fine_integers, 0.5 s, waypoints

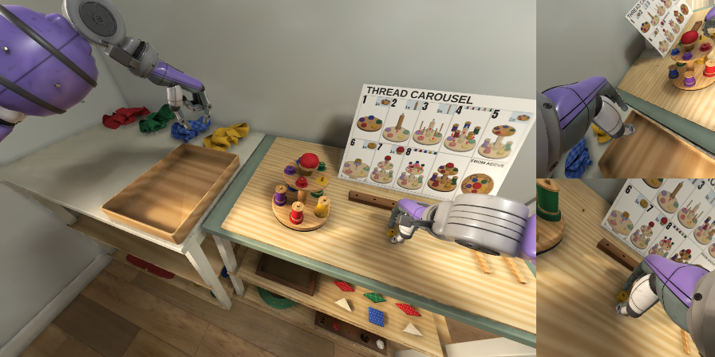R 526 -195 25, 0 -1 -100, 100 0 0, 18, tips 15 23 124, 15 70 125, 7 43 74, -10 41 66. L 535 344 231, 0 -1 -100, -86 51 0, 18, tips 15 -24 124, 15 -70 125, 6 -43 74, -10 -40 66. Base. Head 20 43. Camera 190 28 437, 69 24 -68, 33 -94 0
52556,-19497,2497,22239,22157,-86,1825,1540,2313,12407,1549,6975,12544,668,4302,7388,-1033,4062,6598,53524,34409,23068,15554,-27225,104,1768,1489,-2405,12440,1545,-7005,12508,603,-4343,7385,-982,-4034,6566,0,0,0,3415,7541

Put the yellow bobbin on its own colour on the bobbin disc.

52555,-19503,2504,22296,22210,-25,760,1550,2892,12406,1558,6021,12552,663,4310,7351,-963,4019,6521,53535,34436,23069,15553,-27224,103,1707,1508,-2435,12440,1549,-6922,12597,582,-4291,7323,-965,-4030,6450,0,63,0,3269,7466
